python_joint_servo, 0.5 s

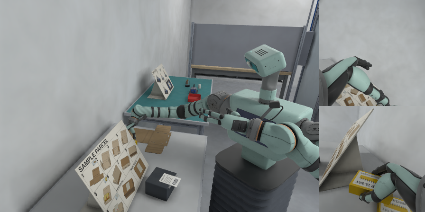R joints -1 57 24 75 123 -77 2, 416 -547 86, 16 56 -81, 99 -9 13, 52, tips 13 9 105, 17 73 107, 3 73 105. L joints 66 64 -29 116 115 -30 85, 436 44 503, -28 -96 -2, -96 28 -7, 81, tips 13 10 103, 18 -89 104, 3 -89 105. Torso joints 288. Base. Camera 975 452 787, -56 -73 -38, -80 60 2
right.servo_j([-0.020, 0.998, 0.414, 1.305, 2.154, -1.341, 0.036])
right.gripper.move(0.052)
right.move_thumb(0.013, 0.009, 0.105)
right.move_index(0.017, 0.073, 0.107)
right.move_middle(0.003, 0.073, 0.105)
left.servo_j([1.157, 1.121, -0.507, 2.029, 2.009, -0.532, 1.492])
left.gripper.move(0.081)
left.move_thumb(0.013, 0.010, 0.103)
left.move_index(0.018, -0.089, 0.104)
left.move_middle(0.003, -0.089, 0.105)
torso.move(0.288)
base.move(0.000, 0.000, 0.000)

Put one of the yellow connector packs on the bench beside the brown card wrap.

right.servo_j([-0.168, 0.894, 0.394, 1.539, 2.168, -1.381, -0.059])
right.gripper.move(0.037)
right.move_thumb(0.014, 0.034, 0.100)
right.move_index(0.017, 0.065, 0.108)
right.move_middle(0.004, 0.057, 0.103)
left.servo_j([1.159, 1.119, -0.508, 2.027, 2.009, -0.533, 1.492])
